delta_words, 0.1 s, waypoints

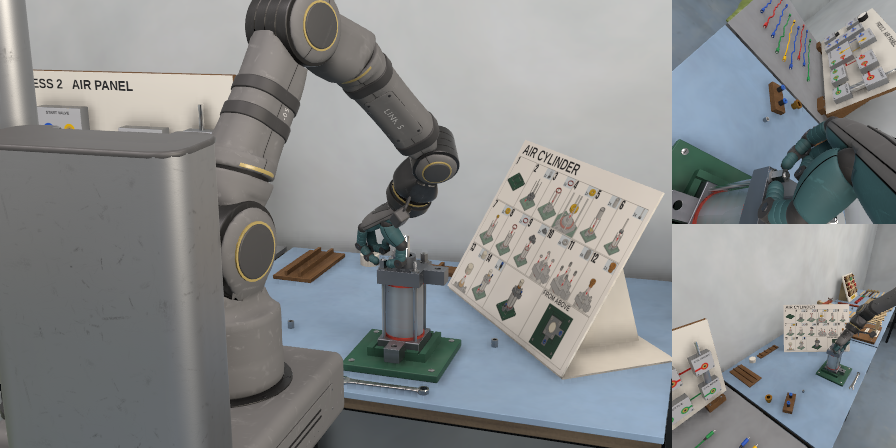R 61 466 1396, 12 98 13, -74 0 67, 8, tips 15 25 91, 15 54 92, 5 37 61. Base. Camera 1414, -1 27 96, 100 2 0

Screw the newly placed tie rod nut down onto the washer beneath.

R left 3 away 1 ccw 24 tipleft 1 close 1t500501500i500500501m500500499
